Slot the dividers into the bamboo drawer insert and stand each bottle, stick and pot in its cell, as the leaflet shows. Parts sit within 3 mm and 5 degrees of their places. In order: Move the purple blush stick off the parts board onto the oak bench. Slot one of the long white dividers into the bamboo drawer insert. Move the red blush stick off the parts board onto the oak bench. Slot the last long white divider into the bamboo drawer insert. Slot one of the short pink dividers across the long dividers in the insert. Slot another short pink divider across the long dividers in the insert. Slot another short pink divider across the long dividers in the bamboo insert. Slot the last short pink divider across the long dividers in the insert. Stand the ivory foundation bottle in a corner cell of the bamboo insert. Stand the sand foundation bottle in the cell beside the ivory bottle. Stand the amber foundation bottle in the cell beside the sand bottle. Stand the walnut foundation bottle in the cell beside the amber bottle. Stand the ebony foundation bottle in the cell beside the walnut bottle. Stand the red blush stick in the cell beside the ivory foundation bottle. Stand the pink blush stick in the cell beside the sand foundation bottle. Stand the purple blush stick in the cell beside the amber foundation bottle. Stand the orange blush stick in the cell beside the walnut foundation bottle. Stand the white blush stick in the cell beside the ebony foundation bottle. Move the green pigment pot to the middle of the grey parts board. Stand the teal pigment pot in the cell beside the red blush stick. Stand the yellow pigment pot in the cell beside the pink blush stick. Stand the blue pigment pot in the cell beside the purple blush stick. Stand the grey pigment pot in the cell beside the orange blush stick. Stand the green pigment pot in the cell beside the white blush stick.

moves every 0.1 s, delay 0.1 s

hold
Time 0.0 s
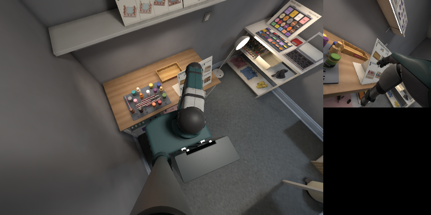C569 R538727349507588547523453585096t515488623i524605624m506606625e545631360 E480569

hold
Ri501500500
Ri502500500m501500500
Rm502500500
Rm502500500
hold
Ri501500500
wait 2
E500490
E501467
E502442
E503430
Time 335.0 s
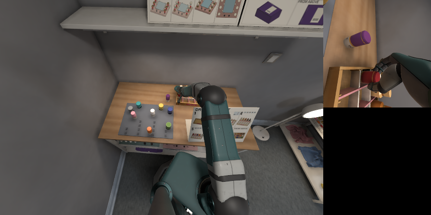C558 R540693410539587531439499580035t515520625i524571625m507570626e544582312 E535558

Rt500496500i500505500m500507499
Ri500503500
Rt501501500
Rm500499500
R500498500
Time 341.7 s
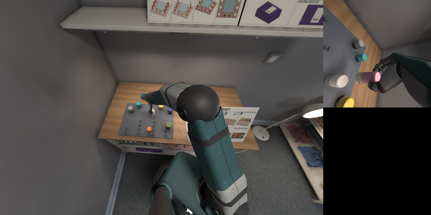C558 R476668372522590537414500552030t516523624i524568626m506569626e519555286 E535558

R552496525500510500500
R551496525500510500500
R552496524500510500500
R553497524500510500500
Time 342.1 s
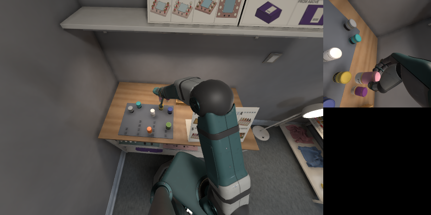C558 R498666383528590533424500564030t516523624i524568626m506569626e528555290 E535558

R552497525500510500500
R552496525500509500500
R552496524500509499500
R552496524500509500500
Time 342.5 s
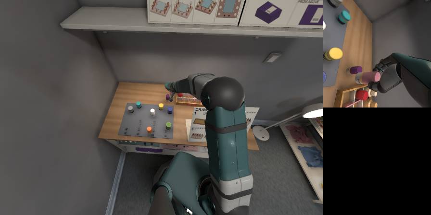C558 R520665393533590528434500575030t516523624i524568626m506569626e537556294 E535558

R552497524501509500500
R551500524501509500500
R550504523500508500500
R544517520500507500500
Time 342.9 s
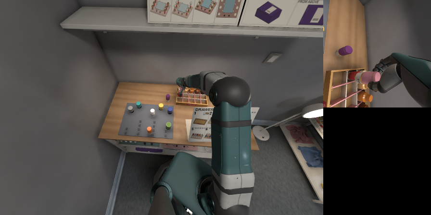C558 R542665403536590524445500583030t516523624i524568626m506569626e545560299 E535558

R532533514501505500500
R519538508501503500500t500513497
R508530503
R502518500
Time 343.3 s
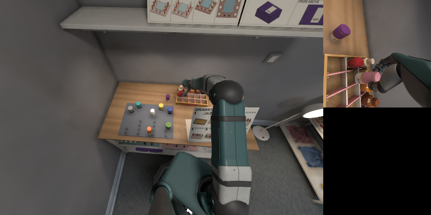C558 R553678409538590521451500587030t515523624i524568626m506569626e550570306 E535558

R500509499
R500504500
R500501500
hold
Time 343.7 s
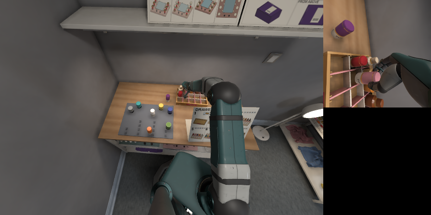C558 R554681409538590522451500587030t515523624i524568626m506569626e551574308 E535558

hold
R499508500
R498516500500501501500
R499522500
R500521500
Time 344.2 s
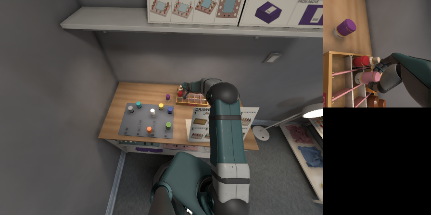C558 R553685409537590521451499587030t515523624i524568626m506569626e551576309 E535558

R500517499
R500510500501500500500
R500505500
hold
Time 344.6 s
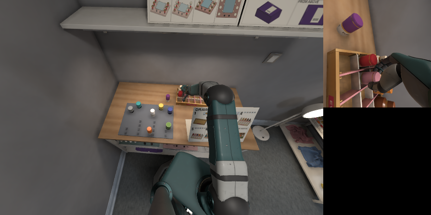C558 R553692409537590522451499587030t515523624i524568626m506569626e551581311 E535558

hold
Rt500510498i500495499m500495498
Rt500503500i500498500m500498500
Rt500499500i500501500m500501500
Rt500497500i499503500m500503500
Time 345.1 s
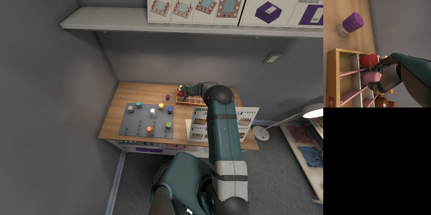C558 R553693409537590522451499587031t515523624i524568626m506569626e551581311 E535558

Rt500495500i500505500m500505500
Rt500493500i500509500m500508500
Rt500496500i500506500m500506500
Rm500503500
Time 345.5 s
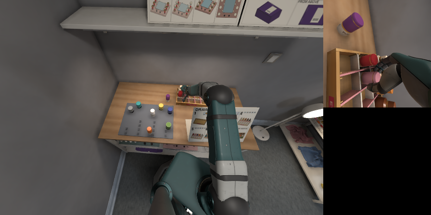C558 R553693409537590522451499587041t515517625i524574626m506575626e551581311 E535558

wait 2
Rt500501500
hold
R500498500
R499489499500501501500
R496479499500502503500
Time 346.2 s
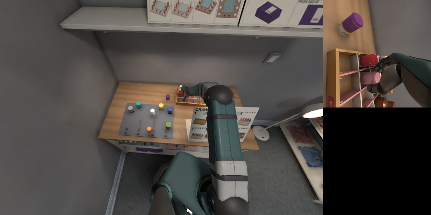C558 R553692409537590522452499587045t515517624i524577626m506578626e551581311 E535558

R487475498500508509500
R478477496500514516500
R473485495500517520500
R471491495500519522500
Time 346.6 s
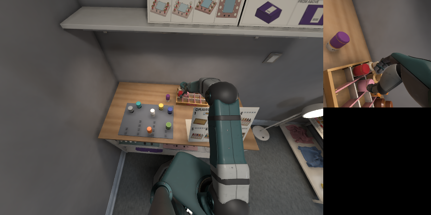C558 R546682407524596518466491594045t515517624i524577626m506578626e549574308 E535558

R471493495499519523500
R470494495499518522500
R470494494499518522500
R470494494499519523500
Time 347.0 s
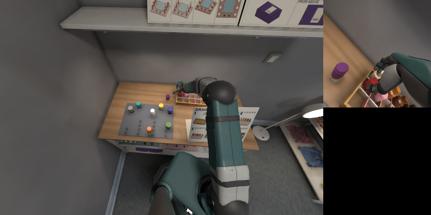C558 R532680405495599514497486599045t515517624i524577626m506578626e545571306 E535558

R470495494498519523500
R470496494498518522500
R471501494498517521500
R474507494498515519500
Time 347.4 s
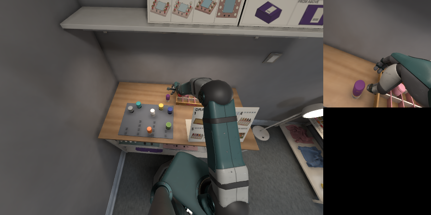C558 R518677402466593517528493596045t515517624i524577626m506578626e541569304 E535558

R484513496498509512500
R494515499
R499512500
R500506500
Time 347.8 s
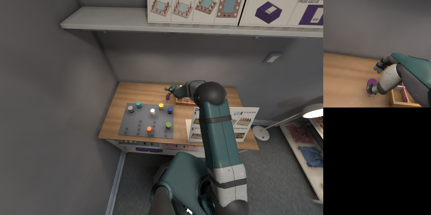C558 R512683401455587519539501592045t515517624i524577626m506578626e537572306 E535558

hold
hold
hold
R500506500
R500513499
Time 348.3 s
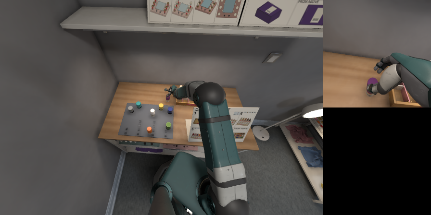C558 R512684401455587519539500592045t515517624i524577626m506578626e537573306 E535558

R500518500
R500520500
R501517500
R501513499
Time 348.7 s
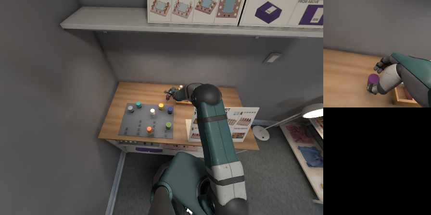C558 R512691401455587519539500592045t515517624i524577626m506578626e537578309 E535558

R500507500
R500502500
hold
hold
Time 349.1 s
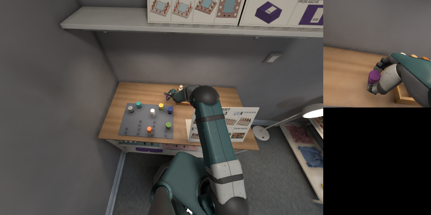C558 R512694401455587519539500592045t515517624i524577626m506578626e537581310 E535558

hold
Rt500505500i500494500m500494500
hold
Rt500505500i500494500m500494500
Rt500505500i500493500m500494500
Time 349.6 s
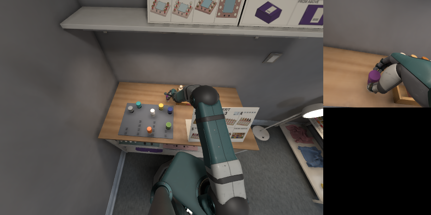C558 R512694401455587519539500592036t515521625i523572626m506573626e537581310 E535558

Rt500504500i500493500m500494500
Rt500501499i500498499m500498499
Rt501506499i500497499m500498499
Rt501512498i499496499m500496498
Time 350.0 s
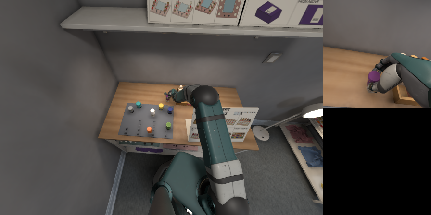C558 R512694401455587519539500592033t515521625i524568626m506569626e537581310 E535558

R500498500t501515497i499494499m500494498
R500489500i499493498
R501477500t501514497i499492498m499492498
R503464500
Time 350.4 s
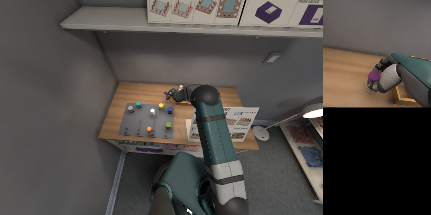C558 R512691401455587519539500592030t515523624i524568626m507569626e537579309 E535558

R507455500500501500500
R518455501500503500500
R530462502500505500500
R541475504500507500500
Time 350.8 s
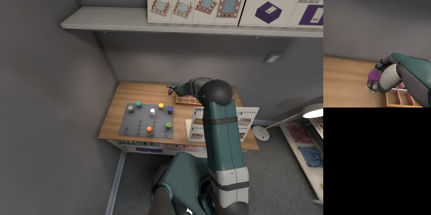C558 R518673402456587521542500591030t515523624i524568626m506569626e540567303 E535558

R547486505500508500500
R550491506500508500500
R551492505500509500500
R552493505500509500500
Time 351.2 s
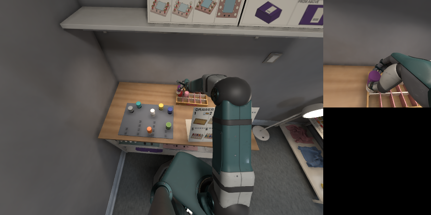C558 R538667404458587526553500585030t515523624i524568626m506569626e548562300 E535558

R552495505500508500500
R552501505500508500500
R549510504500508500500
R536525503500506500500
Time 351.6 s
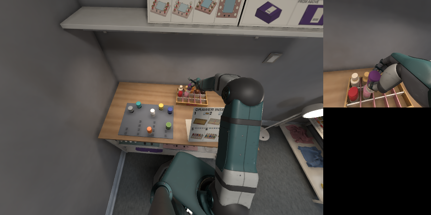C558 R560666407462587531563500578030t515523624i524568626m506569626e556563301 E535558

R523537501
R512533501500501499500
R504522500
R501511499
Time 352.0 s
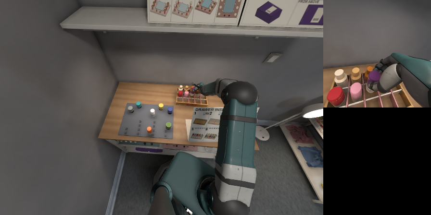C558 R568679407463587532566500575030t515523624i524568626m506569626e561571305 E535558

R501505499
hold
hold
hold
R500502500500499499500
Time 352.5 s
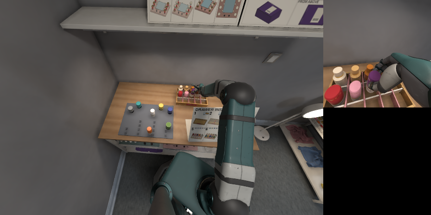C558 R568681408464587532566500575030t515523624i524568626m506569626e562573307 E535558

R500505500499498498500
R500511501499498498500
R500516500
R500519500500499499500
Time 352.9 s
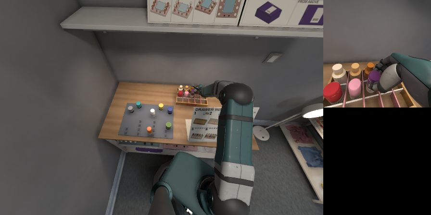C558 R568685408465589530564499576030t515523624i524568626m506569626e562575308 E535558

R500518500
R500515499
R500509500
R501504500
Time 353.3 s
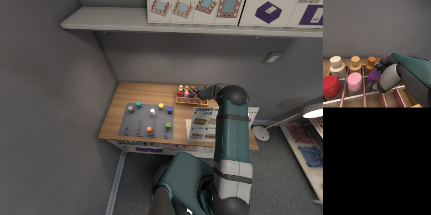C558 R568692407465589530564499577030t515523624i524568626m506569626e562580310 E535558

hold
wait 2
R500500500t500507499i500496499m500496499
Rt499500500i500499500m500499500
Rt500498500i500502500m500502500
